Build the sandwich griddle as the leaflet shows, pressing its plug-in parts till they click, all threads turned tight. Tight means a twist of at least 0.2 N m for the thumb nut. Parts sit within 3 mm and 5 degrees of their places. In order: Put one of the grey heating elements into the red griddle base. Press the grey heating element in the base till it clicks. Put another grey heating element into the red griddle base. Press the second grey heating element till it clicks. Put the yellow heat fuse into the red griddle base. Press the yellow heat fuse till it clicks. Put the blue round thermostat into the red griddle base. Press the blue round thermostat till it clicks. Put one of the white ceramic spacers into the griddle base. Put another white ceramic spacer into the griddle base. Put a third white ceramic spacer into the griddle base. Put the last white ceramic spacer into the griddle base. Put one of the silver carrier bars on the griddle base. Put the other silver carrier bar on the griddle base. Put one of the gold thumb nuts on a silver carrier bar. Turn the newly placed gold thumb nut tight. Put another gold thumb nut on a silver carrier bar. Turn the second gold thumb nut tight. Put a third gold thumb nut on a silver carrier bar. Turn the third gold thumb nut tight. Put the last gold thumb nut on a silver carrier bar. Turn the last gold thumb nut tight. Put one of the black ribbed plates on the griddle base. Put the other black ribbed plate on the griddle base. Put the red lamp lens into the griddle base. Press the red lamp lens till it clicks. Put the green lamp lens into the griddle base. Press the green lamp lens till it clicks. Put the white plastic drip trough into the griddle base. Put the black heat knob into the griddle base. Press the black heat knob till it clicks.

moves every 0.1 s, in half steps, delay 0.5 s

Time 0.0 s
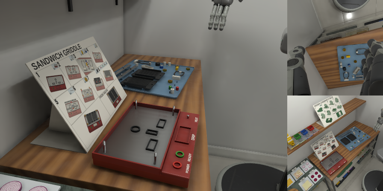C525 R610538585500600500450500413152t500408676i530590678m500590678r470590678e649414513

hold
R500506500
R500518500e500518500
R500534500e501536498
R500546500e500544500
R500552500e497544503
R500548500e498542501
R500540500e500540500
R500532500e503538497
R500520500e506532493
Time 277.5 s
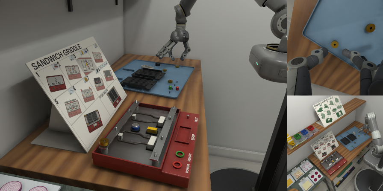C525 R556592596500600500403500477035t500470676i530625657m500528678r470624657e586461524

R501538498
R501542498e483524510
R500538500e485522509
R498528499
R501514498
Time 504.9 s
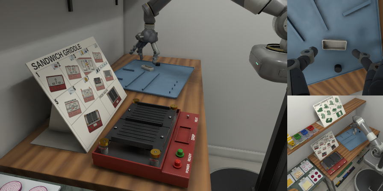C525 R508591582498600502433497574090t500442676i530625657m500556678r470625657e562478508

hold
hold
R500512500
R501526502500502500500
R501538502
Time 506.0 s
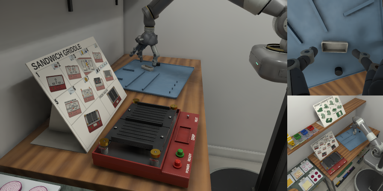C525 R508597581498600502433498574090t500442676i530625657m500556678r470625657e560482509

Rt500505500m500496499
hold
Rt500505500m500495500
Rt500505500m500495500
Rt500505500m500495500
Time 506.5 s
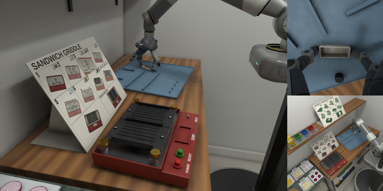C525 R508602581498600502433497574090t500442676i530625657m500556678r470625657e560484510

Rt500505500m500495500
Rt500502500m500497500
Rt500505500i500497503m500491500r500496504
Rt500509499i500493506m500485498r500493506
Rt500510499i500493506m500484498r500493506
Rt500511499i500492506m500484498r500492506
Ri500492506m500484498r500492506
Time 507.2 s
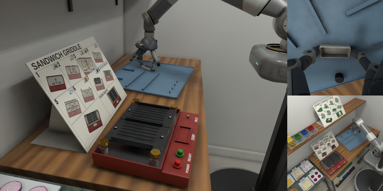C525 R508602581498600502433497574077t500449676i530625657m500549678r470624657e560484510

Rt500511499i500492506r500492506
Ri500492505r500492505
Ri500492505r500492505
Ri500494504r500492505
Ri500493504r500492504
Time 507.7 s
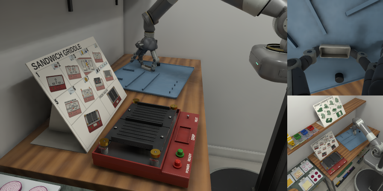C525 R508602581498600502433497574075t500449676i530614665m500547678r470614665e560484510

Ri500496502
R499500502
Ri500498501r500495502
hold
hold
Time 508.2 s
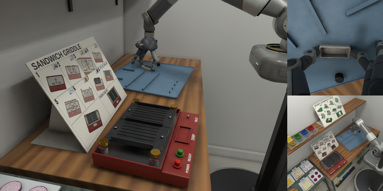C525 R508602581498600502433497574075t500449676i530603673m500547678r470602673e560484510

R500486500
R501468498
R503448488502498501500
R505434472500496500500
R508422446500490500500
R511422420501482498500
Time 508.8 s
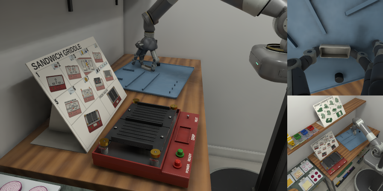C525 R508601582498600502433497574075t500449676i530599675m500547678r470595676e560484510

R515444396501472498500
R515472382499464498500e527434429
R516492376499460498500
R517498374499458496500
R519500373499456496500
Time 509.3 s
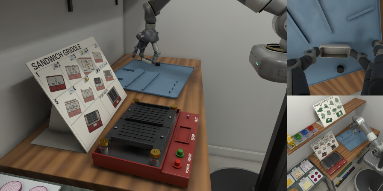C525 R510583571497600503427496569075t500449676i530599675m500547678r470595676e565467500

R517500374499456498500
R517500374499458498500
R519500375499458498500
R519500375499458498500
R517498374499456498500
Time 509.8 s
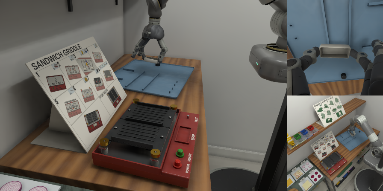C525 R514579540498600502409497541075t500449676i530599675m500547678r470595676e574450482

R516498376498456499500
R516500376498458499500e530482458
R519500375501458498500
R517500374501458498500
R518500377498458499500
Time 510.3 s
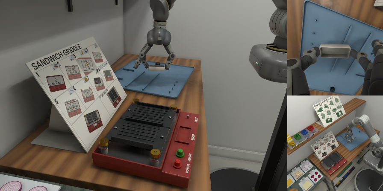C525 R519579506498600501400498500075t500449676i530599675m500547678r470595676e585441470

R518500377498458499500
R516498376498458499500
R517500374498458499500
R516500376498456499500
R518498377498456499500
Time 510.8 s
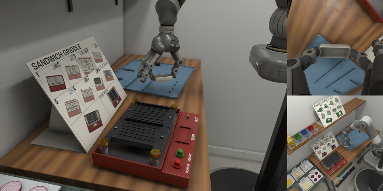C525 R524579471498600501408499460075t500449676i530599675m500547678r470595676e592437459

R519498375498458499500
R519500375498458499500e502510455
R516504376498458499500e498514452
R517510382500462500500e493520457
R513528404499472502500e484526460
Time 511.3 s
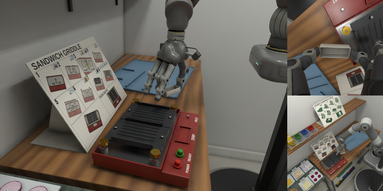C525 R529579436499600499433499426075t500449676i530599675m500547678r470595676e595437450

R510544430498482501500e477530461
R506544460498492499500
R501532480498498499500
R500516494
hold
